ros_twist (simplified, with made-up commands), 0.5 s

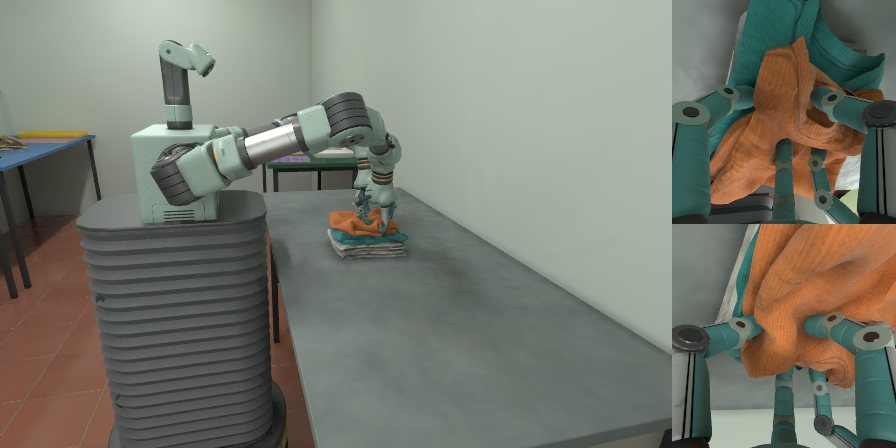R 563 -38 87, 8 26 -96, 5 96 26, 39, tips 0 -29 146, 24 14 145, -23 14 145. L 567 44 86, 5 -26 -96, 83 -52 19, 56, tips 0 34 147, 30 -17 147, -34 -20 147. Base. Camera 160 -1107 473, 23 92 -32, 97 -24 2

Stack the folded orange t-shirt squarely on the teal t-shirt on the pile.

right_twist: {linear: {x: 0.001, y: -0.004, z: 0.004}, angular: {x: 0.00, y: 0.00, z: 0.00}}
right_gripper: {position: 0.061}
right_thumb: {thumb_x: 0.000, thumb_y: -0.013, thumb_z: 0.000}
right_index: {index_x: 0.012, index_y: 0.006, index_z: 0.000}
right_middle: {middle_x: -0.012, middle_y: 0.006, middle_z: 0.000}
left_twist: {linear: {x: 0.000, y: 0.004, z: 0.004}, angular: {x: 0.00, y: 0.00, z: 0.01}}
left_gripper: {position: 0.064}
left_thumb: {thumb_x: 0.000, thumb_y: 0.007, thumb_z: 0.000}
left_index: {index_x: 0.006, index_y: -0.002, index_z: 0.000}
left_middle: {middle_x: -0.005, middle_y: -0.001, middle_z: 0.000}
cmd_vel: {linear: {x: 0.000, y: 0.000}, angular: {z: 0.000}}
